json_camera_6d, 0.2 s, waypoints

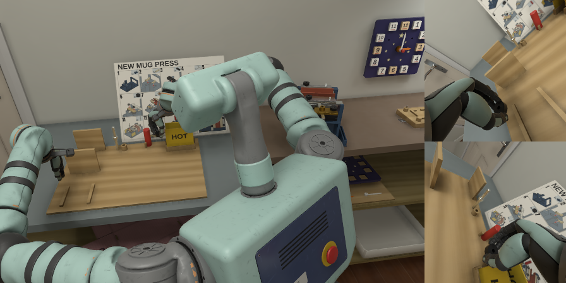R -188 -28 1160, 3 84 55, -69 -38 61, 17, tips 13 24 104, 17 53 105, 3 54 105. L -451 95 984, 3 84 54, 31 51 -80, 17, tips 13 -24 104, 18 -55 105, 3 -52 105. Base. Camera 688, -3 -84 -54
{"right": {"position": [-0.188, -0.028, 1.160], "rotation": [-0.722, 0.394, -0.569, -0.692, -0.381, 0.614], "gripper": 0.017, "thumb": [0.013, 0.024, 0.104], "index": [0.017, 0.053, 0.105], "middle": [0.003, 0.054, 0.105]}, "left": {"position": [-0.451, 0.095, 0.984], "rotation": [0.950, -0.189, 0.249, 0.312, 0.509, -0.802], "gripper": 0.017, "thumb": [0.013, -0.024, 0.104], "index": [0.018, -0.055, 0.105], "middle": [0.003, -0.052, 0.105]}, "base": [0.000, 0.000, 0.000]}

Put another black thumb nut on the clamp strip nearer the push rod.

{"right": {"position": [-0.169, -0.049, 1.121], "rotation": [-0.670, 0.420, -0.612, -0.742, -0.351, 0.571], "gripper": 0.002, "thumb": [0.014, 0.036, 0.101], "index": [0.017, 0.045, 0.103], "middle": [0.003, 0.050, 0.103]}, "left": {"position": [-0.412, 0.074, 0.960], "rotation": [0.889, -0.271, 0.370, 0.458, 0.471, -0.754], "gripper": 0.002, "thumb": [0.014, -0.035, 0.101], "index": [0.017, -0.047, 0.103], "middle": [0.003, -0.048, 0.103]}, "base": [0.000, 0.000, 0.000]}
